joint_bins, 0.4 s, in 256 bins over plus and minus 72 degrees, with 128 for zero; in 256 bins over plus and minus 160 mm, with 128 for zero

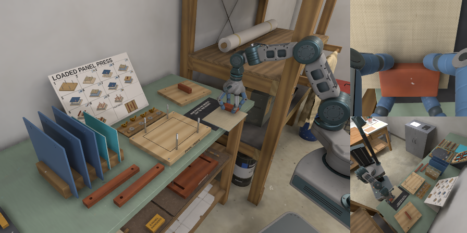R joints 30 -53 30 86 0 63 50, 606 88 27, 0 0 -100, 89 -45 0, 62, tips 0 -40 156, 40 0 157, 0 40 157, -41 0 156. Torso joints 544. Base. Camera -163 943 666, 70 -46 -54, -54 -84 2

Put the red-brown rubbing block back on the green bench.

128 129 126 127 128 131 127 74 128 128 128 128 128 128 128 128 128 128 128 128 128 128 128 128
